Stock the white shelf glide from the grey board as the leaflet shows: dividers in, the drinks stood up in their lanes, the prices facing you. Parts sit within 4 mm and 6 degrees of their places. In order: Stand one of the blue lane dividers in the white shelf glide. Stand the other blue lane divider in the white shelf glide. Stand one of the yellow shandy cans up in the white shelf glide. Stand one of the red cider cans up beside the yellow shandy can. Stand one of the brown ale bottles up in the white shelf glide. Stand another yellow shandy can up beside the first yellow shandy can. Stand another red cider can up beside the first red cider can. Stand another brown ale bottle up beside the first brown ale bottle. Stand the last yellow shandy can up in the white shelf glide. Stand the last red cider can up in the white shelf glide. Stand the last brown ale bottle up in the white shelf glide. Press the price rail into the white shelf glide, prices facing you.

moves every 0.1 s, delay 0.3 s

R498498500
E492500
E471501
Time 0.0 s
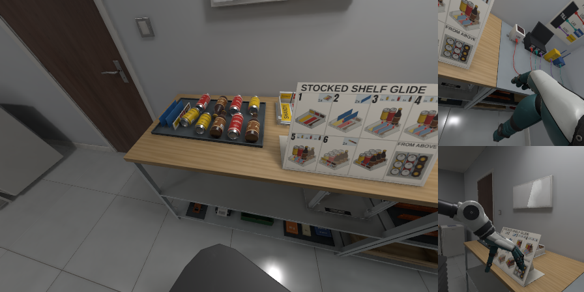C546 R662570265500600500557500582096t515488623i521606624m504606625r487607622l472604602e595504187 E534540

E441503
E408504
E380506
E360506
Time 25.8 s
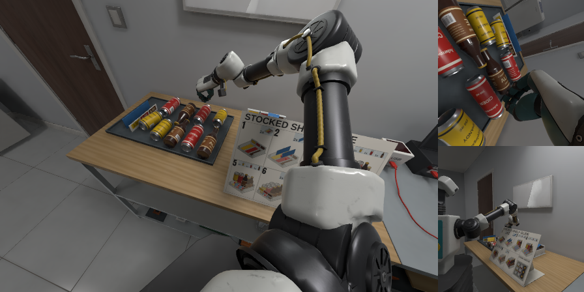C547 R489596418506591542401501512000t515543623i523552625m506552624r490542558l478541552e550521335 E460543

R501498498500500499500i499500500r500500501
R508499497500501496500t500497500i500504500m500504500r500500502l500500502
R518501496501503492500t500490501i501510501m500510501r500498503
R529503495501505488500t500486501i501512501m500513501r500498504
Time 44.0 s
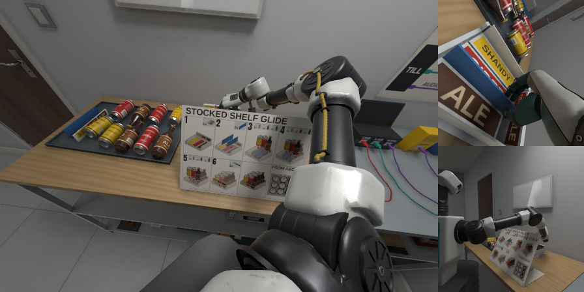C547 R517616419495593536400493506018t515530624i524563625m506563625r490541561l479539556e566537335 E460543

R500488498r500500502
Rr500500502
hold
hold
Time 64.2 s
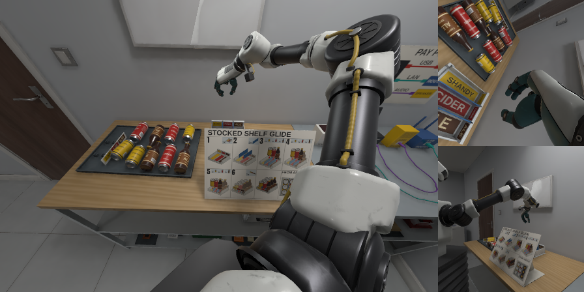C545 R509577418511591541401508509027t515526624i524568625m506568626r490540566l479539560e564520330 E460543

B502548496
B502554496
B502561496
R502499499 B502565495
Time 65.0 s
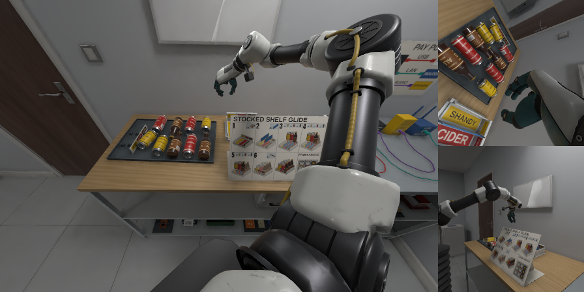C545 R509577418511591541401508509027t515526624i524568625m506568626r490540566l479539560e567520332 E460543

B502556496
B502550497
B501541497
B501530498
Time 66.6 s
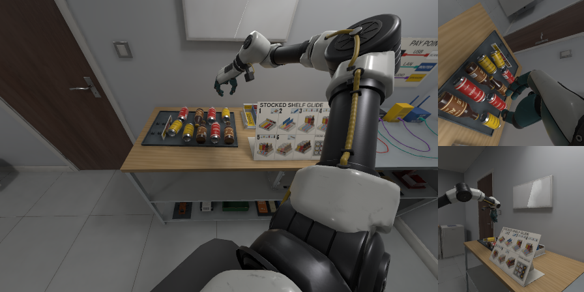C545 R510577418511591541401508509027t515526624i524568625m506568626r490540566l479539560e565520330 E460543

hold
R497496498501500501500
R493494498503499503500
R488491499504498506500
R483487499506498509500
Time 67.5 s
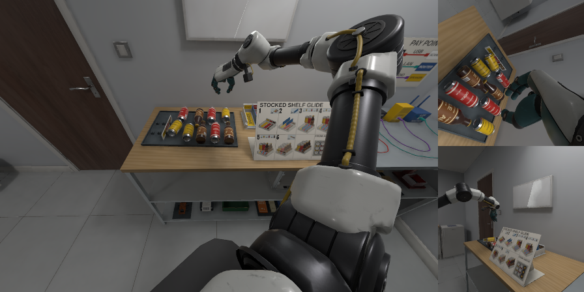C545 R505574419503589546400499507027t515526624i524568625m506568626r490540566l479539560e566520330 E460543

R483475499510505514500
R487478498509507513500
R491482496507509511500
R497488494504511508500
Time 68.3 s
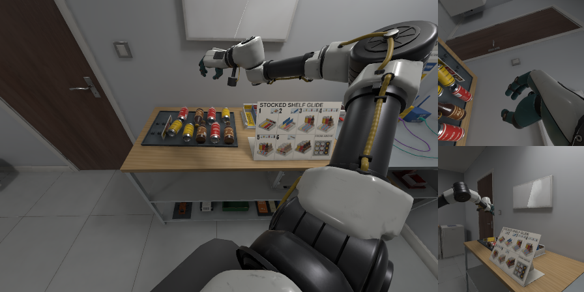C545 R491558420483572567409463517027t515526624i524568625m506568626r490540566l479539560e574521326 E460543

R508523469490508490500
R507526466489505488500
R507528463488502487500
R507527461488500487500
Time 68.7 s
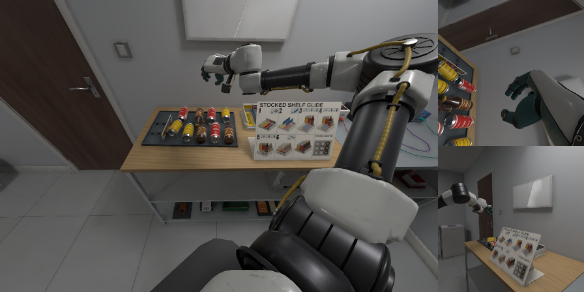C545 R494563413494576565412466533027t515526624i524568625m506568626r490540566l479539560e579524323 E460543

R506524462489499487500
R506520465490497488500
R505516469492496489500
R504512475493497492500
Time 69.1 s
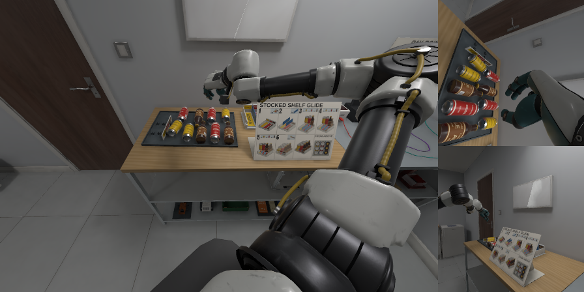C545 R498576398511585551409487540027t515526624i524568625m506568626r490540566l479539560e583527322 E460543

R503508482495498494500
R501503490
R500500496499500498500
hold
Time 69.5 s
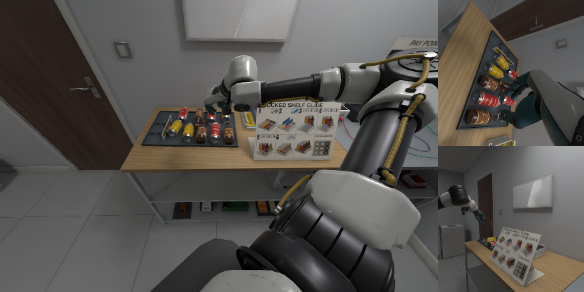C545 R501584385522588542407506536027t515526624i524568625m506568626r490540566l479539560e584528321 E460543

R499498500500500500500
R498498500
hold
hold
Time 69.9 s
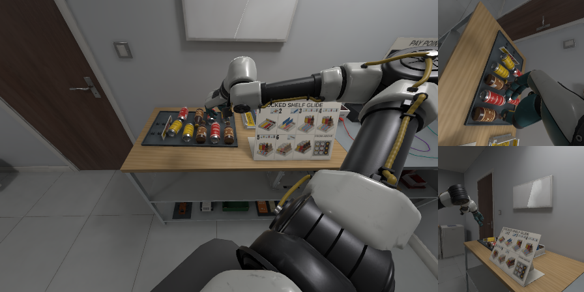C545 R502585382524588540407510535027t515526624i524568625m506568626r490540566l479539560e584527321 E460543

R501498501
R503498504502500499500
R506497507503501499500
R509497510504502498500
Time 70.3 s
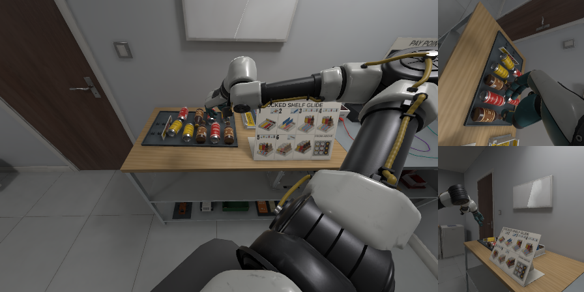C545 R502585383524589540407509535027t515526624i524568625m506568626r490540566l479539560e584528321 E460543

R511497512505502498500
R513499513505502498500
R515499514506503497500
R517501516506504497500
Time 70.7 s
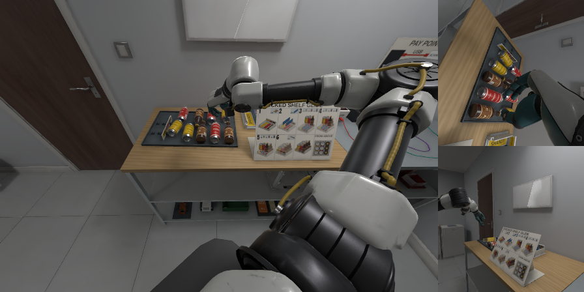C545 R505584386526587543408509537027t515526624i524568625m506568626r490540566l479539560e586533321 E460543

R518502515505505496500
R519505514504506496500
R518506513504506495500
R517510511503506495500e491551503
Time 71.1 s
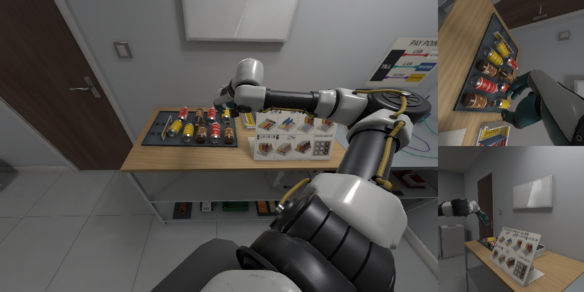C545 R512585393531582548410509542027t515526624i524568625m506568626r490540566l479539560e589552323 E460543

R516511508501507495500e487554502
R513514505500507495500e482553502
R511515502499507495500
R508516499497506495500
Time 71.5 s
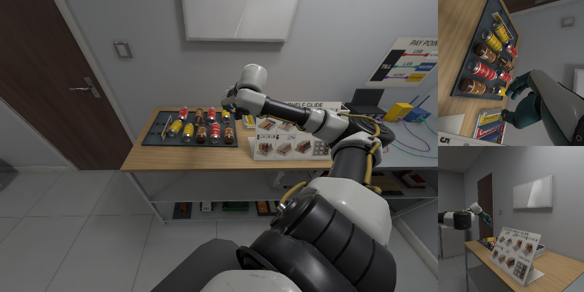C545 R520587398540578549414513549027t515526624i524568625m506568626r490540566l479539560e588567323 E460543

R505515497496506495500
R502516495496505496500
R500515494496504496500
R499513493495503496500
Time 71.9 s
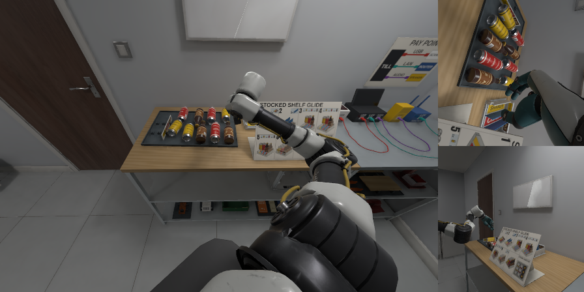C545 R526594399549576543420519557027t515526624i524568625m506568626r490540566l479539560e580586324 E460543

R497510493495503497500
R496508493496502498500
R496506494497502498500
R498503496
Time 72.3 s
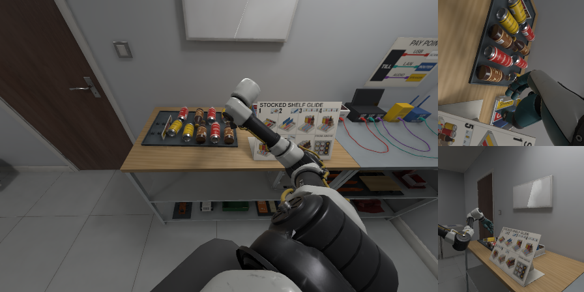C545 R527601397555576535425527560027t515526624i524568625m506568626r490540566l479539560e569599324 E460543

hold
R499499498
hold
hold
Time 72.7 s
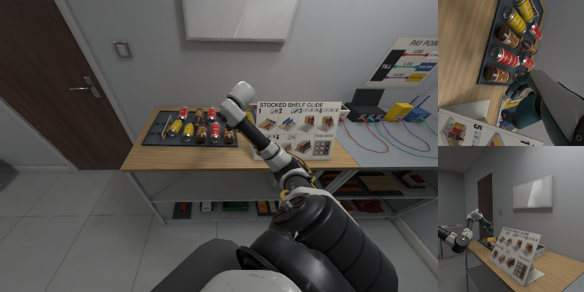C545 R526604395558576530427531561027t515526624i524568625m506568626r490540566l479539560e562605324 E460543

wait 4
R499498500
hold
hold
hold
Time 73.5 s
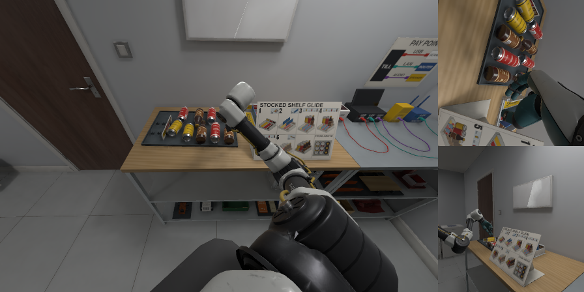C545 R526604395558576530427531561027t515526624i524568625m506568626r490540566l479539560e562605324 E460543

R500500501500503497500
R502501504500506494500
R503502507501509491500
R504503509501512488500
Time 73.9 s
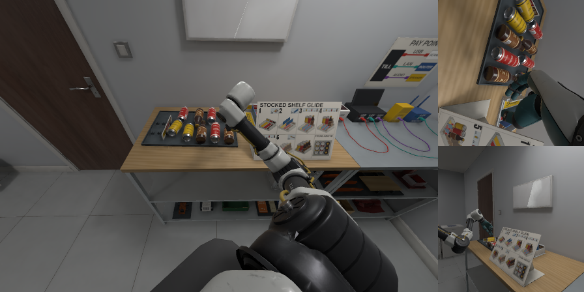C545 R526604395558576530427531561027t515526624i524568625m506568626r490540566l479539560e561605324 E460543

R505504509501514487500
R506505509501514486500
R507505510502514485500
R507504510502514485500
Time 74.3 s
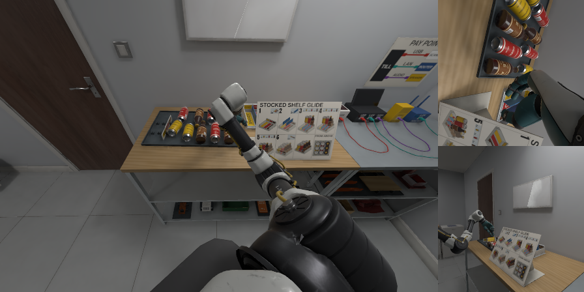C545 R528606398569569522439539569027t515526624i524568625m506568626r490540566l479539560e544612324 E460543

R507504510502514486500
R507504510502514486500
R507504510501513486500
R507504510501512487500
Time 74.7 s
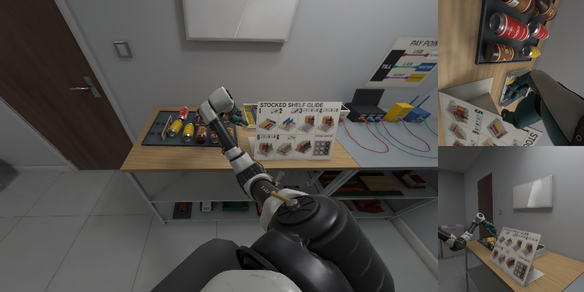C545 R532608402586551505467548581027t515526624i524568625m506568626r490540566l479539560e527613325 E460543

R506503507501510490500
R504502504501507492500
R502500502
R501499499501501499500
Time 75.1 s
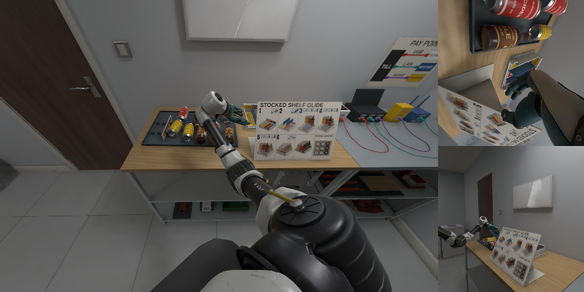C545 R535610406593536490489551585027t515526624i524568625m506568626r490540566l479539560e521610326 E460543

R500497498
hold
hold
R509500497
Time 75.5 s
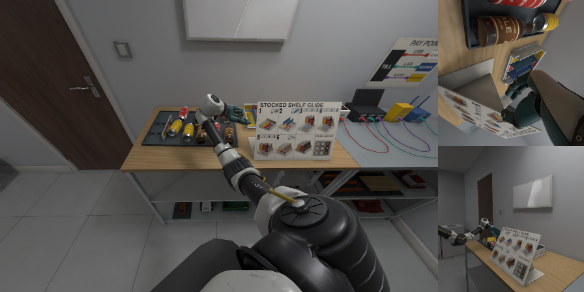C545 R537611407594530484499551586027t515526624i524568625m506568626r490540566l479539560e518608327 E460543

R518501494
R525501492
R525501492
R525501493
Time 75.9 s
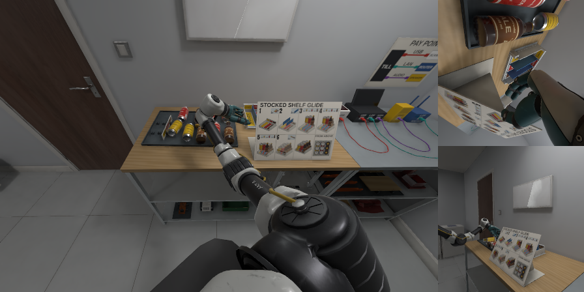C545 R538611407594530484499550586027t515526624i524568625m506568626r490540566l479539560e519609327 E460543

R521501494
R512499496
hold
R500498498
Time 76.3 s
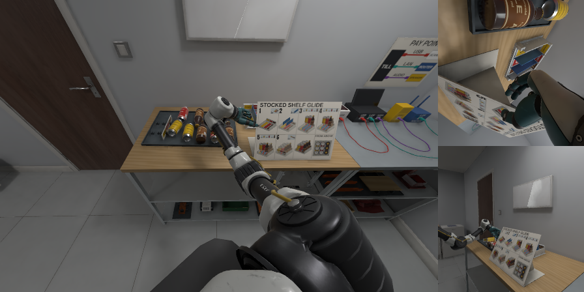C545 R548612404594530484499550586027t515526624i524568625m506568626r490540566l479539560e530612326 E460543

Rt500504500i500495500m500494500
hold
Rt500504500i500495500m500494500
Rt500504501i500494500m500494500
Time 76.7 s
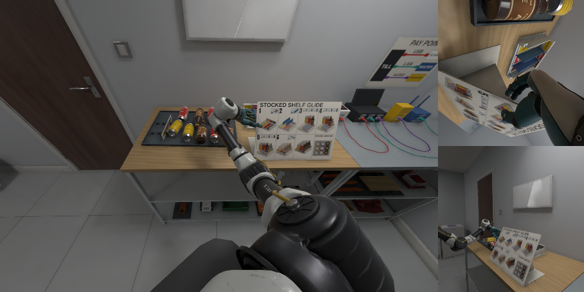C545 R551612404594530484499550586027t515526624i524568625m506568626r490540566l479539560e533613325 E460543

Rt500503500i500495500m500494500
Rt500504500i500494500m500494500
Rt500506500i500494500m500494500
Ri500494500m500494500
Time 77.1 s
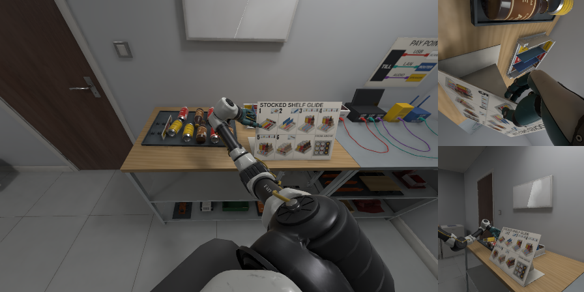C545 R551612404594530484499550586016t515530624i524562626m506560626r490540566l479539560e533613325 E460543

Rt500505500i500494500
Rt500506500m500499499
Rt500504499i499497499m500497498
Rt501509497i499496498m500494497r500500498l500500498
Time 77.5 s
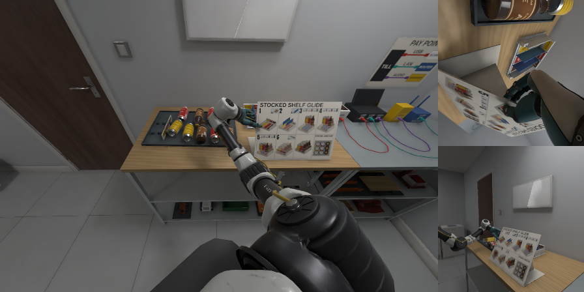C545 R551612404594530484499550586002t515536625i524554626m506553626r490540566l479539560e533613325 E460543

Rt501514494i498493496m500492496r500500497
Rt501515494m499492496r500500497l501500497
Rt501515494i498492497m499491496r500500497
Rr500500497l501500498
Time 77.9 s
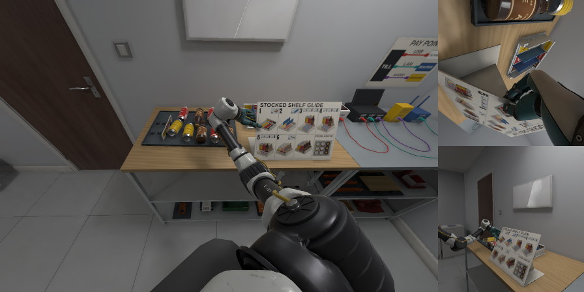C545 R551612404594530484499550586000t515538625i524552626m506552626r490540566l479539559e533613325 E460543

Rr500500497l500500498
Rm499492496r500500497l500500498
hold
Rr500501497l500501498
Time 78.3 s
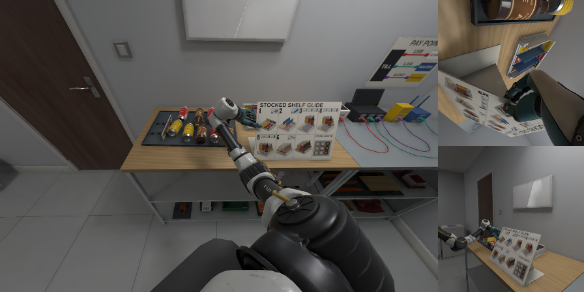C545 R551612404594530484499550586000t515538624i524551625m506551626r490540562l479539556e533613325 E460543

hold
hold
Rr499501499l500501498
hold
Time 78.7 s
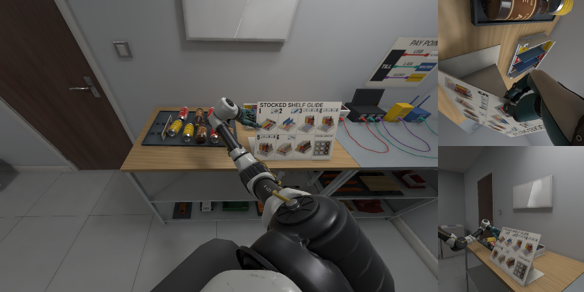C545 R551612404594530484499550586000t515538624i524551625m506551626r491540558l479540553e533613325 E460543

R500497498
Rr500502499
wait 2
R510498499
R520498499
R527498499
R528497499
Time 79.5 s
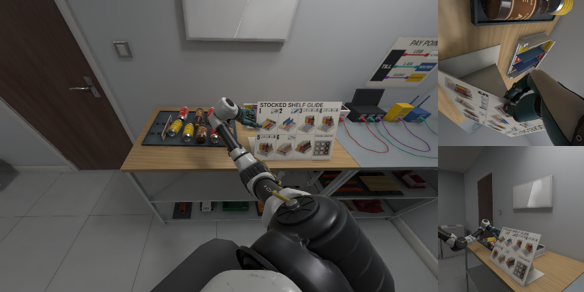C545 R551612403594530484499550586000t515538624i524551625m506551626r490543556l478541551e534613325 E460543

R529497499
R528497499
R529498499
R529498499
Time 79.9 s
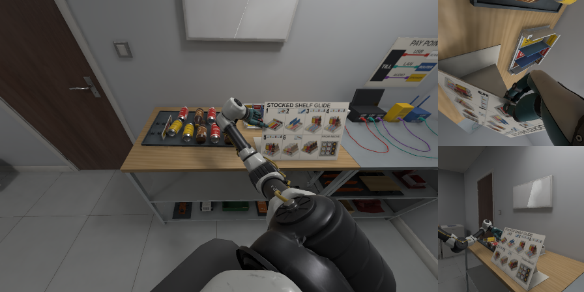C545 R561612404594530484499550586000t515538624i524551625m506551626r490543556l478541551e543612325 E460543

R529498499
R529498499
R529497499
R529497499
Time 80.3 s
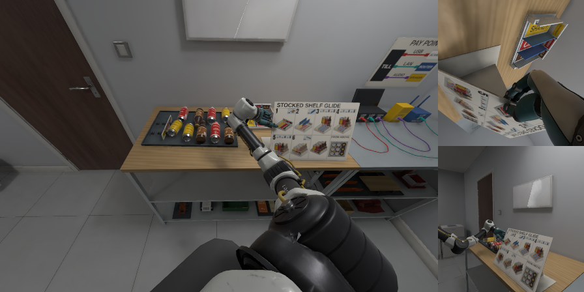C545 R573612404594530484499550586000t515538624i524551625m506551626r490543556l478541551e556609323 E460543

R529497499
R529498499
R529498499
R529498498
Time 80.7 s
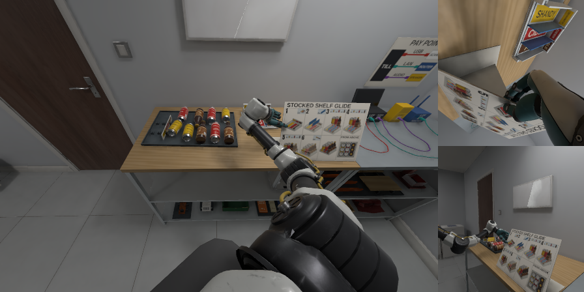C545 R585612404594530484499550586000t515538624i524551625m506551626r490543556l478541551e569602321 E460543

R526497499
R522497499500500500500
R512497499
hold
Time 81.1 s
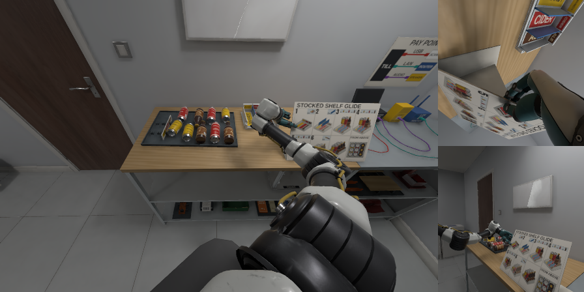C545 R597612404594530484499550586000t515538624i524551625m506551626r490543556l478541551e582591319 E460543

hold
Rt502516494
R500498498
hold
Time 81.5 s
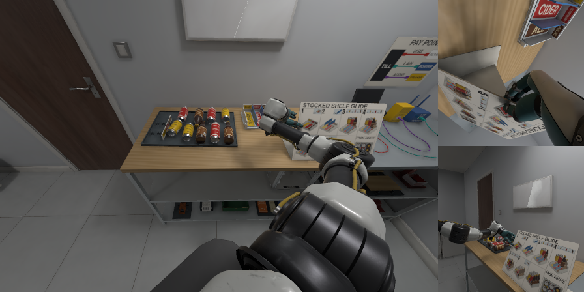C545 R603612404594530484499551586000t515538624i524551625m506551626r490543556l478541551e588582318 E460543

hold
Rt501508498i499496499m500496498
Rt499500500i500499500m500499500
Rt500498500i500502500m500502500
Rt500496500i501507501m500504500
Rt500490499i501512499m500514499r500499502l500499501
Rt500490499i499512499r500497503l501497503
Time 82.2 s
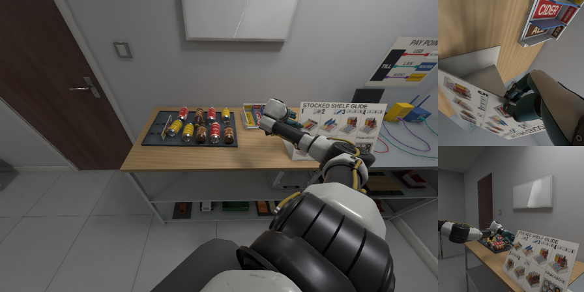C545 R603612404594530484499551586000t515537625i524552626m506552626r490543556l478541551e588581318 E460543

Rt500495500r500498506l500498505
Ri499503500m500502500r500499504l500499503
R494496499l500500502
R485493501t500501500r500500502l501500502
